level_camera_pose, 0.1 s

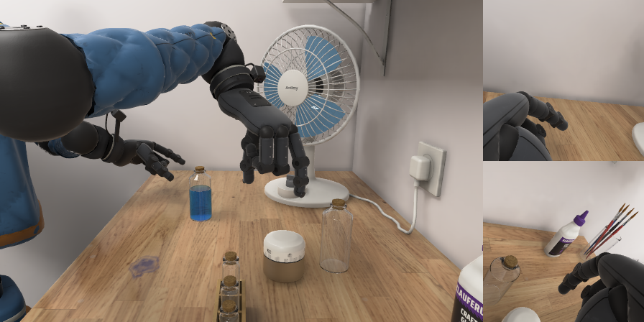R 42 153 490, 2 100 -2, 64 -3 -76, 52, tips 17 0 124, 28 93 125, 6 43 74, -13 40 67. L -165 230 827, 82 57 -2, -3 1 -100, 59, tips 16 5 123, 28 -97 125, 6 -43 75, -13 -40 67. Camera 1210, 0 24 97, 100 0 0
R510538372502600498564497424052t500500500i500500500m500500500r500500500 L459557457582557498497501400059t500500500i500500500m500500500r500500500

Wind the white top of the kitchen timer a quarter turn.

done
